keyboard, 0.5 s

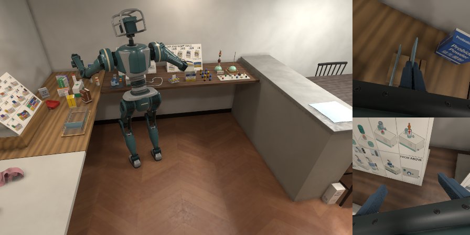R -227 789 2212, -37 76 53, 81 -1 58, 110. L -1020 870 2100, -24 78 57, 92 0 39, 2. Base. Camera 1776, 0 58 81, 100 -1 0

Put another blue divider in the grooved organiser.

L> a33 r68 s78 q8 x2
